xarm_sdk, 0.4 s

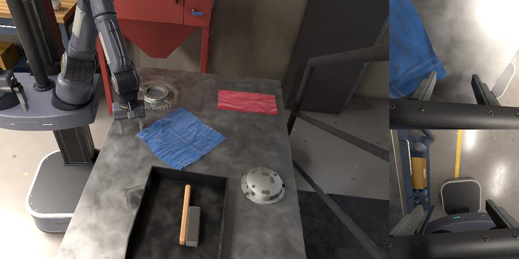R 372 58 245, 0 0 -100, 0 -100 0, 110. L 270 412 47, 0 1 -100, 17 -99 -1, 62. Camera 1137 570 903, -71 7 -70, 5 100 4
right.set_servo_cartesian([372.2, 58.2, 244.8, 179.9, 0.1, 0.0])
right.set_gripper_position(850)
left.set_servo_cartesian([270.0, 411.9, 46.7, -179.7, -0.2, 9.5])
left.set_gripper_position(479)

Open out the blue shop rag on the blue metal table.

right.set_servo_cartesian([372.7, 58.5, 244.6, 179.9, 0.1, 0.0])
left.set_servo_cartesian([300.4, 454.0, 82.0, -179.8, 0.1, 25.9])
